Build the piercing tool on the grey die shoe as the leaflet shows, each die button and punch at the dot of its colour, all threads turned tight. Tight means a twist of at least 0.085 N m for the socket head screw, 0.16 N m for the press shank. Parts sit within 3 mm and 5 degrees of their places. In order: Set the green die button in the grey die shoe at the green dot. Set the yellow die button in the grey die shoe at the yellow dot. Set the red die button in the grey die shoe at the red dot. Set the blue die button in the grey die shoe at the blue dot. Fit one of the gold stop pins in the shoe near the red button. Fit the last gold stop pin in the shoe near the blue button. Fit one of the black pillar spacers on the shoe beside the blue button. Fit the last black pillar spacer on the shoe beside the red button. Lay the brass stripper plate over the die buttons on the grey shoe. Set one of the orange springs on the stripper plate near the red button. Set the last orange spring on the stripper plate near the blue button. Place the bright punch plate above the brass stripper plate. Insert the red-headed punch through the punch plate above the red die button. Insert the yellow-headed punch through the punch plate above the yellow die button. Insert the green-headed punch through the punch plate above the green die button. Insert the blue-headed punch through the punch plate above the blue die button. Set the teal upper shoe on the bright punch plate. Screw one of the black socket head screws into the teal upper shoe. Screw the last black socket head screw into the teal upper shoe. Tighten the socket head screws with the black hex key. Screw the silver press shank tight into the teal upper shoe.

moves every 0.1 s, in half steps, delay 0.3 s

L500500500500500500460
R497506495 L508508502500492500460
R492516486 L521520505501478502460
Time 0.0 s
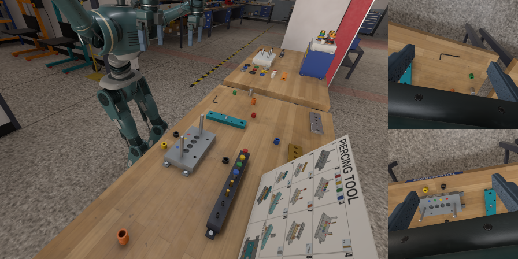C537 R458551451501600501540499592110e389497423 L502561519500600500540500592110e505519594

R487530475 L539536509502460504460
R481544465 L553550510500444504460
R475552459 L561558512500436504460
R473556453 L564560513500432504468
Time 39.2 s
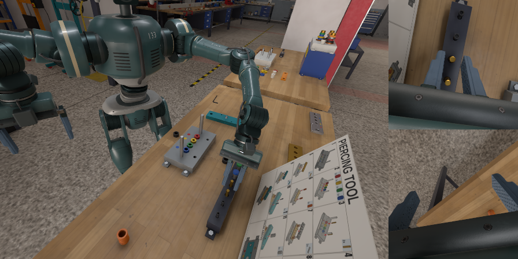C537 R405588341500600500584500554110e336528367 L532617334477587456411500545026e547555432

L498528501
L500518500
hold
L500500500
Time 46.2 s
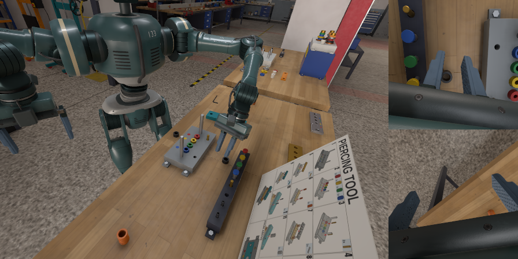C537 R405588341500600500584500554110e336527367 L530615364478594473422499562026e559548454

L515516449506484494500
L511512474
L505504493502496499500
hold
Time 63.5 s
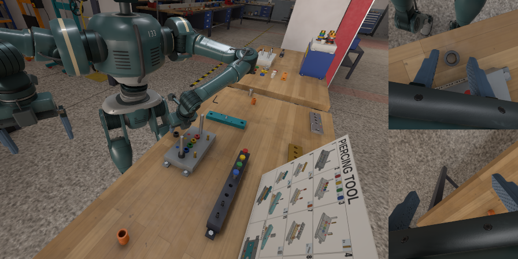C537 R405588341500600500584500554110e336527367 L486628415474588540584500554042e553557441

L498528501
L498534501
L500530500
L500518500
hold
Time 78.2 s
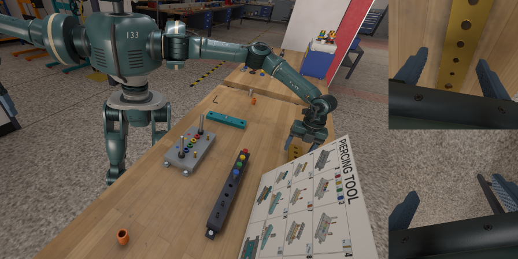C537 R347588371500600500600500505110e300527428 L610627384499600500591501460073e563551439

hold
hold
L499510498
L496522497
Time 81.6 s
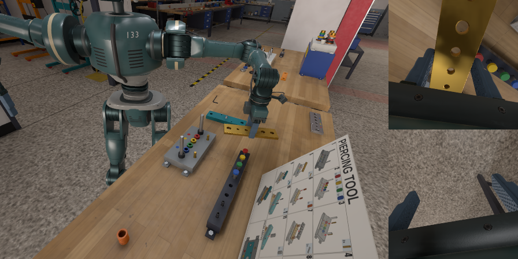C537 R347588371500600500600500505110e300527428 L556608391501600501485501401056e562554467

L400478458500560500500
L401480456501558502500
L402480453501558502500
L402482453500558500500e482466399
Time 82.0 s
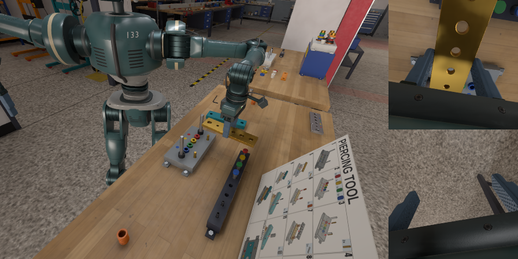C537 R347588371500600500600500505110e300527428 L534604383501600500442500418056e564551455

L405482454500556500500
L406480453498556501500
L404482452501556502500
L404482449500556500500
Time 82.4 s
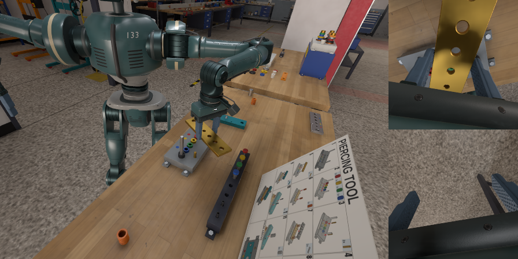C537 R347588371500600500600500505110e300527428 L513601374501600501413501451056e562545433

L403482450498558501500
L404482452498558501500
L404482452500558500500e429484418
L405482451500558500500e423484425
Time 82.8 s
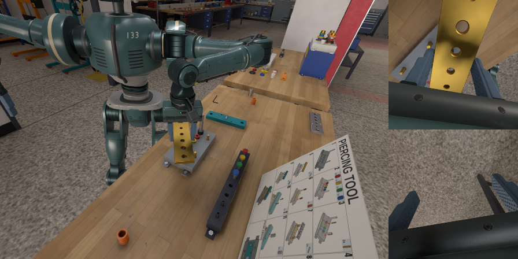C537 R347588371500600500600500505110e300527428 L492598363501600501400501492056e553540411

L404482449498558501500e417490431
L404482452498558501500e415492439
L406484453500558500500e412494445
L403484450500558500500e408498452
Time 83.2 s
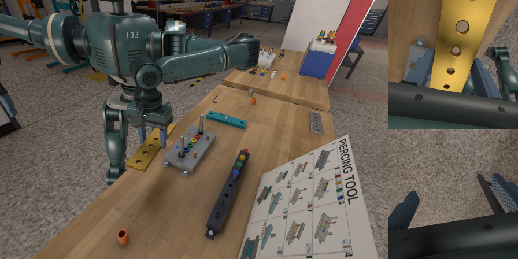C537 R347588371500600500600500505110e300527428 L471596353501600501407501536056e537537393

L405486451498558501500e405502458
L409488454498558501500e408504468
L414488453498556501500e407504475
L430494463500546500500e418504483
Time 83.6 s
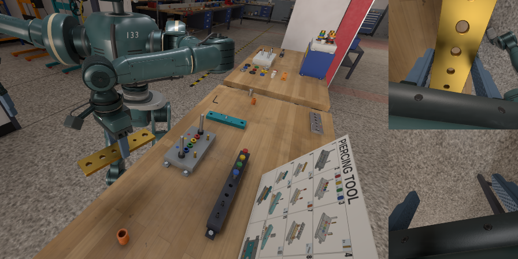C537 R347588371500600500600500505110e300527428 L449594343501600500431500573056e517536381

L455500476500534500500e448506492
L480498488498518501500e475504495
L499494494498504501500e498498501
L504494498e500496500
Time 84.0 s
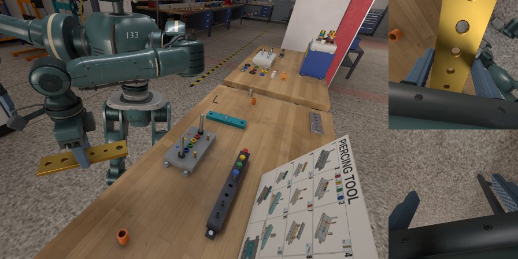C537 R347588371500600500600500505110e300527428 L432593334501600500464500593056e497538375

Le500498500
hold
hold
B500500501
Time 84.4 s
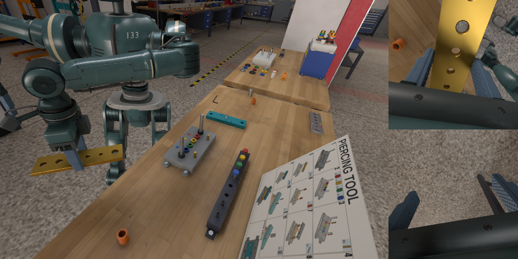C537 R347588371500600500600500505110e300527428 L430594333500600500469500595056e494538374

B499500506
B498501516
B496501528
B494501540
B493501549
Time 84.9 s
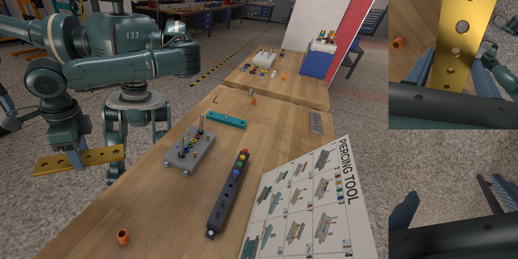C537 R348588370500600500600500506110e300528428 L432594333501600500468500595056e494538375

B492502557
B491502565
B490502571
B489502576
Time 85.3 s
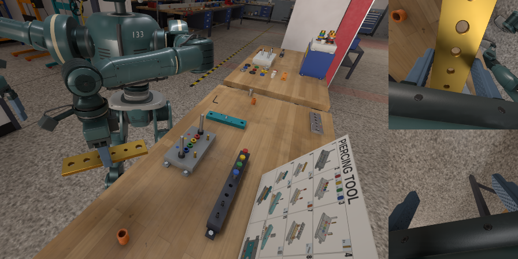C537 R361588363500600500598500519110e305527416 L448593337501600500456500590056e504538385

B489502578
B489502578
B489502578
B490502574
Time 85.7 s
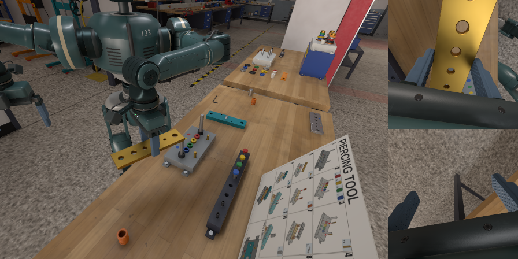C537 R384588355500600500592500540110e317527395 L475594349500600500437500578056e518538407

B490502569
B491502563
B493502554
B494501545
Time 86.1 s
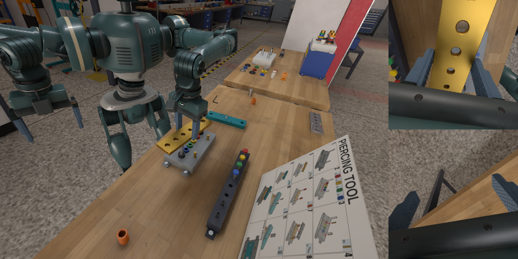C537 R410588352500600500580500560110e336527376 L500594368500600500421500562056e529538434

B495501535
B496501524
B498501512
hold
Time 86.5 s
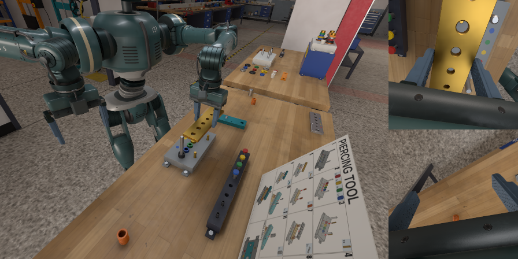C537 R427588354500600500570500571110e352527365 L514594383500600500413500549056e532538455

hold
hold
hold
L501496502
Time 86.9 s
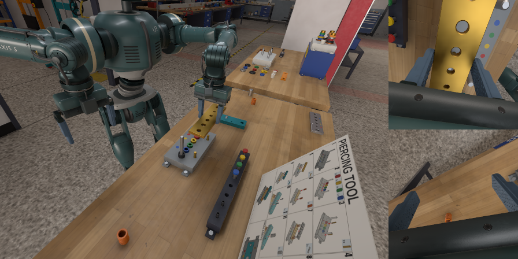C537 R431588355500600500568500574110e357527363 L517594387500600500411500546056e533538461

L501506502
L501518502
L501524502
L501522502
